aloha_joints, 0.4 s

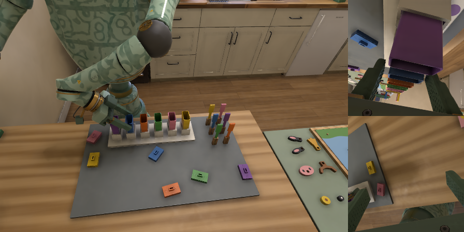R joints 25 38 0 122 118 -138 90, 427 -278 245, 30 37 -88, 0 -92 -39, 110. L joints 85 0 -119 84 136 -132 54, 368 111 102, -8 69 -72, -99 -13 -1, 58. Torso joints 425. Base. Camera 850 251 626, -69 4 -72, 1 100 4
[1.481, 0.001, -2.070, 1.472, 2.365, -2.310, 0.937, 0.53, 0.443, 0.661, 0.003, 2.126, 2.059, -2.414, 1.568, 1.00, 0.425, 0.000, 0.000, 0.000]

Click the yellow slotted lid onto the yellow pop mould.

[1.591, 0.052, -1.959, 1.538, 2.397, -2.285, 0.878, 0.58, 0.444, 0.661, 0.003, 2.126, 2.059, -2.414, 1.568, 1.00, 0.425, 0.000, 0.000, 0.000]
